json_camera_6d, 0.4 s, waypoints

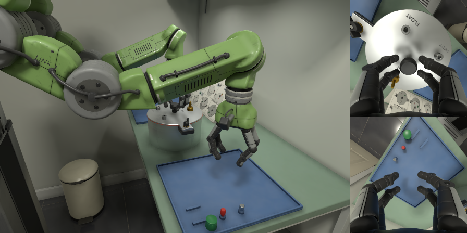R 144 98 554, 0 91 41, -86 -21 47, 39, tips 18 -28 147, 18 27 147, -18 28 146, -18 -28 146. L -3 -48 867, 1 91 41, -80 -24 55, 40, tips 18 28 146, 18 -28 147, -18 -28 147, -18 28 147. Base. Camera 465, -1 -91 -41
{"right": {"position": [0.144, 0.098, 0.554], "rotation": [-0.511, 0.357, -0.782, -0.860, -0.209, 0.466], "gripper": 0.039, "thumb": [0.018, -0.028, 0.147], "index": [0.018, 0.027, 0.147], "middle": [-0.018, 0.028, 0.146], "ring": [-0.018, -0.028, 0.146]}, "left": {"position": [-0.003, -0.048, 0.867], "rotation": [-0.602, 0.332, -0.727, -0.799, -0.242, 0.551], "gripper": 0.040, "thumb": [0.018, 0.028, 0.146], "index": [0.018, -0.028, 0.147], "middle": [-0.018, -0.028, 0.147], "ring": [-0.018, 0.028, 0.147]}, "base": [0.000, 0.000, 0.000]}

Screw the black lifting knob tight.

{"right": {"position": [0.144, 0.098, 0.555], "rotation": [-0.503, 0.353, -0.789, -0.864, -0.202, 0.461], "gripper": 0.039, "thumb": [0.018, -0.027, 0.147], "index": [0.018, 0.027, 0.147], "middle": [-0.018, 0.027, 0.146], "ring": [-0.018, -0.027, 0.146]}, "left": {"position": [-0.003, -0.048, 0.867], "rotation": [0.327, 0.387, -0.862, -0.945, 0.138, -0.297], "gripper": 0.040, "thumb": [0.018, 0.028, 0.146], "index": [0.018, -0.029, 0.147], "middle": [-0.018, -0.030, 0.146], "ring": [-0.018, 0.028, 0.147]}, "base": [0.000, 0.000, 0.000]}
